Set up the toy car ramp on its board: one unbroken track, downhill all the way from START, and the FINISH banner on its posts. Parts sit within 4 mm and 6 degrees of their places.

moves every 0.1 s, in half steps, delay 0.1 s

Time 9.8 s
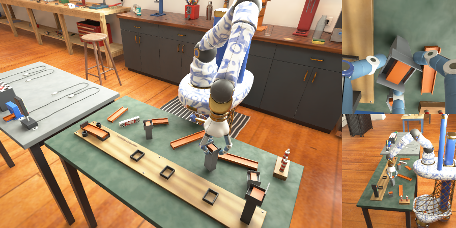C535 R540643399499600501587500550046t500471645i529515646m472514646e567529456

R493474473500530500500
R493478466500536500500
R494484463500538500500
R494488463499536498500e509524482
R492490464499536498500
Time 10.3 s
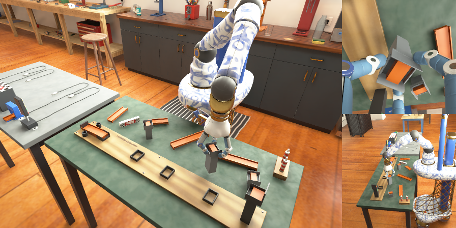C535 R538637390500600501598500519046t500471645i529515646m472514646e568533453

R493492466500536500500
R493492466500536500500
R494492463499538498500
R492494464499538498500
R492496464500536500500
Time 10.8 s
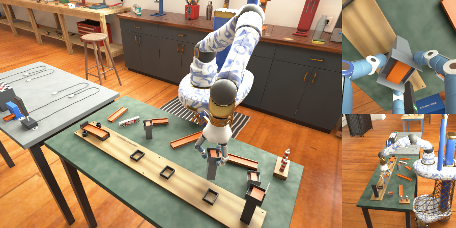C535 R537635382500600501599500487046t500471645i529515646m472514646e568538449

R494494463498536501500m513496495
R493494461497536500500e498532480
R493496461499534498500
R494500463499532498500
R493506469499528498500
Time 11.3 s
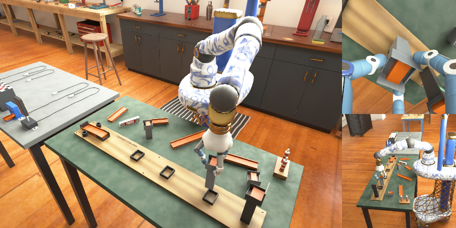C535 R535634371500600500589500455046t500471645i529515646m472515646e567547442

R494512475500522500500
R496514483498514501500
R500514493498510501500
R500508500
R500502500499500498500
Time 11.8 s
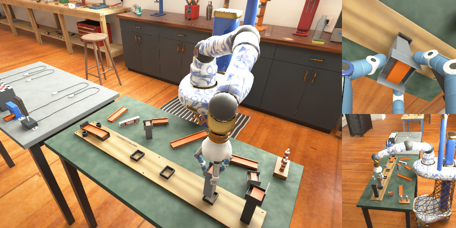C535 R534638366500600500581500441046t500471645i529515646m472515646e565553438

hold
hold
hold
R502502499
R502504496
R504504495503500500500
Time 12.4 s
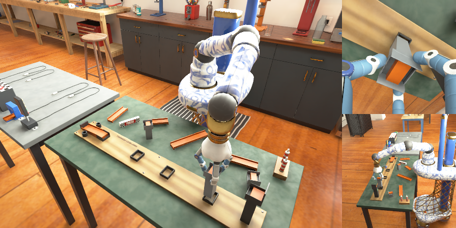C535 R534638366501600500581499442046t500471645i529515646m472515646e564553438

R504506495
R503508498
R503508498500502500500t500505499i487496496m513497496
R502508499
R500508500
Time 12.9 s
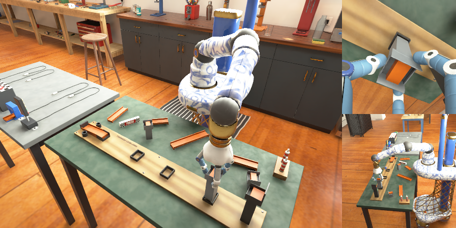C535 R535640365500600501581500441046t500471645i529515646m472515646e564556437

R498508501
R500510500
R500510500
R500508500i486496496
R500508500
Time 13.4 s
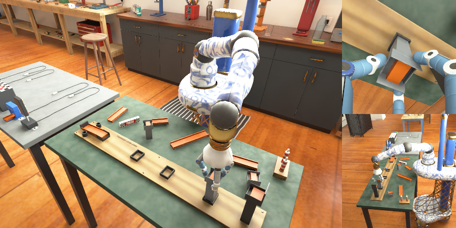C535 R535643365500600501581500441046t500471645i529515646m472515646e564557437

R500506500
hold
hold
R500502500t500502499i493498498m507498498
Rt500499500i500499500m501500500
Ri501500500m499500500
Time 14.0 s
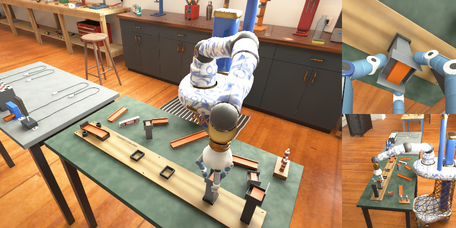C535 R535644365500600501581500441047t500472645i529515646m471515646e564557436

Rt500498500i501501500m499501500
Rt500498500i501502500m498501500
Rt500497500i502502500
Rt500490500i508505500m492505500
Rt500484501i512508501m488508501
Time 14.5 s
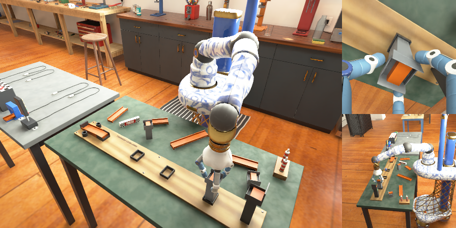C535 R535644365500600501581500441053t500468645i531517646m469517646e564557436

Rt500484501
Rt500489501
Ri503502500
hold
R500492500m499501500
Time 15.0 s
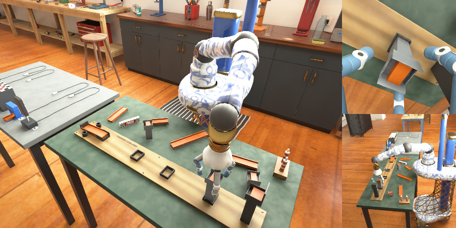C535 R535644365500600501581500441082t500451647i543524647m457524647e564557436

R500480500
R503460500500498500500
R507440503501496502500e505476511
R527436511501490502500e521470520
R559448522500484500500e539462531
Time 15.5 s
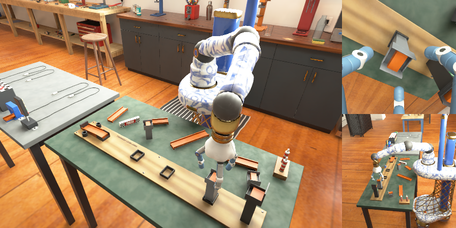C535 R536634365500600501582501443083t500450647i543525647m457525647e564554438

R585468531500482500500e552462539
R596492536500480500500e555470540
R597512535502476499500e553482538
R594526534500476500500e550490533
R588538532500478500500e547500528
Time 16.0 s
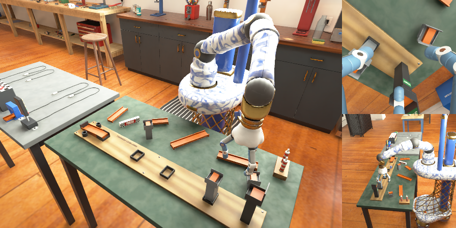C535 R562632374500600500593500462083t500450647i543525647m457525647e580545450

R575550528500480500500
R555558520502484499500
R534556513502488499500
R515548507500492500500
R507534503500494500500
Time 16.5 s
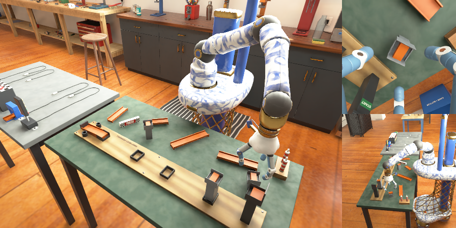C535 R575645379500600501597501475083t500450647i543525647m457525647e586548452

R501520502
hold
hold
hold
hold
R500514497497500500500t500503500i498499500m502499500
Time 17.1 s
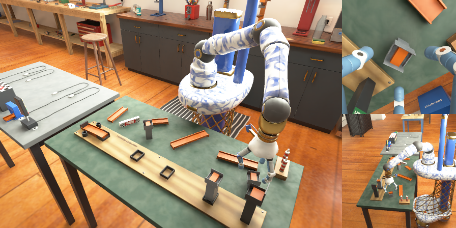C535 R576648379500600501597501476083t500450647i543525647m457525647e587550451

R500530497t500505500i496498500m504498500e508518494
R499542498t500505500
R500548500t500505500i496498500m504498500
R500542500t500505500i496498500m504497500
R500528500t500505500i495497500m504497500
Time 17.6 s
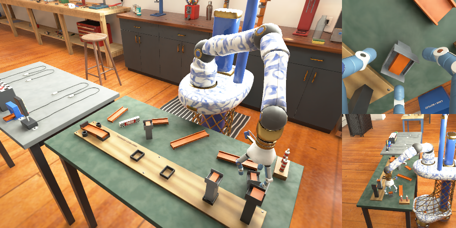C535 R576658379500600500597500476074t500456647i539523647m461523647e588556448

R500514500t500501500i498499500m502499500
Rt500505499i494496499m506497499
Rt500501500i498499500m502499500
Rt500504499i495497499m505497499
Rt500502500i498499500m502499500
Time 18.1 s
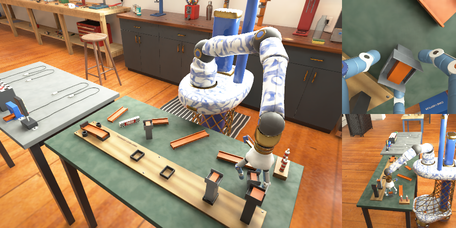C535 R576661379500600500597500476062t500461646i534519646m466520646e588557448

Rt500507500i494496500m506496500
Rt500511500i490494500m510494500
Rt500503500i499499500m501499500
Rt500501499i495498498m505498498
Rt500503498i490496496m509496496
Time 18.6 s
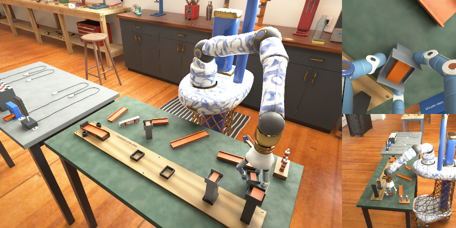C535 R576661379500600500597500476050t500469646i530516647m470516647e588557448

R500496500t500508497i486493495m514493495
R500484500t500507498
R496466501500502500500i487495496
R482446505500504500500m513495496
R465432512500506500500e491456518
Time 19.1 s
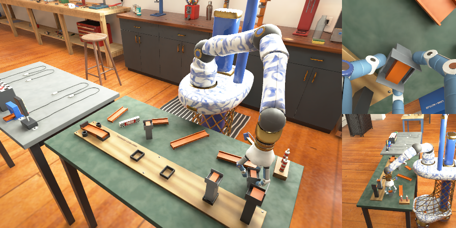C535 R574654379500600500597500475046t500471645i528514646m471514646e587552449

R439432521500506500500e482450520
R416442527500508500500e471448515
R404460530500508500500e465456510
R396474533501508502500e461464503
R395486534501510502500e459474497
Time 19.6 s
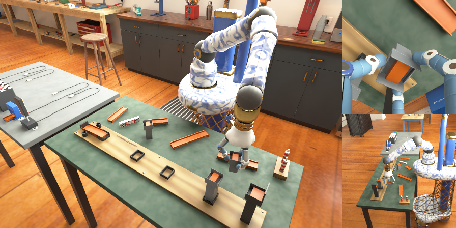C535 R555641386500600499595499469046t500471645i528514646m471514646e581541453

R392492534501510502500i487496496e457480494
R392498534501510502500m513496496e456486489
R393504535500512500500e454490486
R393506535500512500500e450494484
R392508534501510502500e447498483
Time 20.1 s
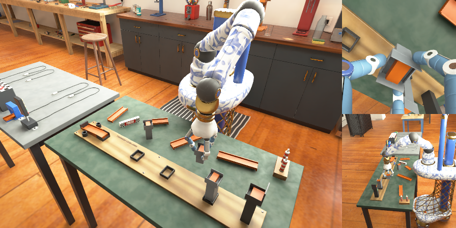C535 R526641395501600499591499459046t500471645i528514646m471515646e569535451

R392508534501510502500e446502482
R393508535500510500500e444504483
R396508536500510500500e441508482
R393508535501510502500i486496496e439512482
R395508534501510502500e437514483
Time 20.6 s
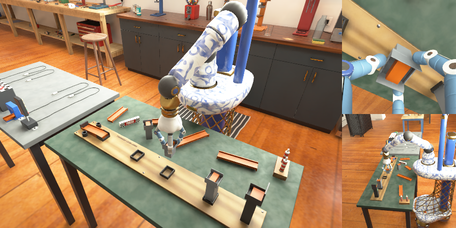C535 R497643405501600499587499451046t500471645i528514646m471515646e553536446

R395508534500510500500e432516486
R398508532498508501500e433518488
R404510530500508503500e434522490
R422518525501506502500e444524490
R440526520500504500500e454526490
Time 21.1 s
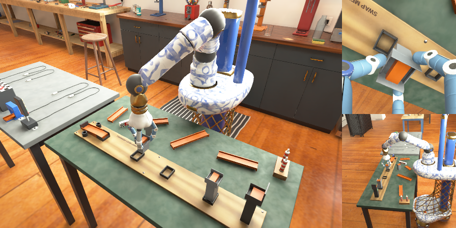C535 R470646414500600500583500444046t500471645i528514646m471515646e534541443

R465528512
R486524505498502501500m514496496
R498514501
hold
Rt500504499
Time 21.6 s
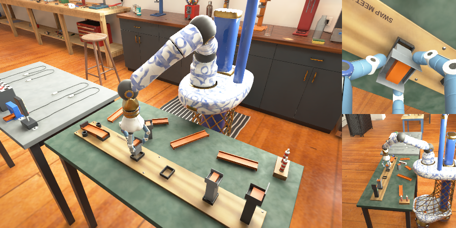C535 R463652416501600499582499442046t500471645i528514646m471515646e527546441

R500498500
Ri486496496
hold
R500500500
R502504499501500502500
R503506498
R505508497501500502500
R503508498i486497496
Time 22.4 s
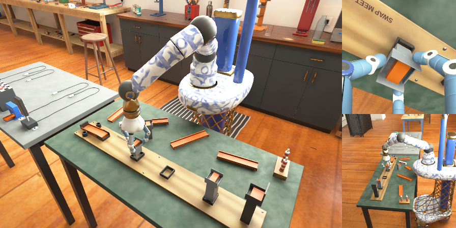C535 R463653415500600500582500442046t500471645i528514646m471515646e527546440

R502508499501500502500m514497496
R500510500
R500510500
R500510500m514496496
R500508500
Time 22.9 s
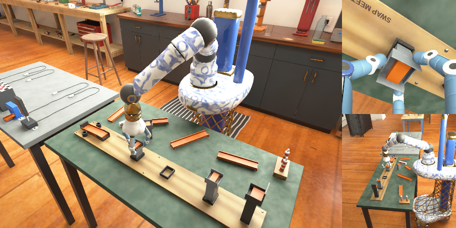C535 R464656415499600501582501442046t500471645i528515646m472515646e528548439

R501508502
R501510502
R500510500
R500506500
R500504500
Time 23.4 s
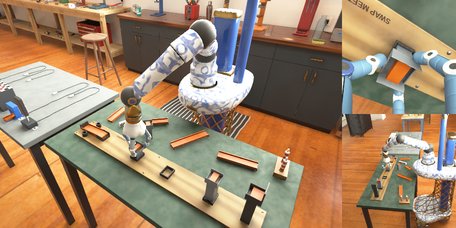C535 R464658415499600500582501442046t500471645i528515646m471515646e527549439

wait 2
Rt500503499i489497497m511497497
Rt500501500i496499499m504499499
Rt500499500i501500500m499500500
Rt500498500i501501500m499501500
Rt500498500i501501500m499501500
Rt500497500i502502500m498502500
Rt500493500i505504500m495503500
Rt500487501i510507500m490507500
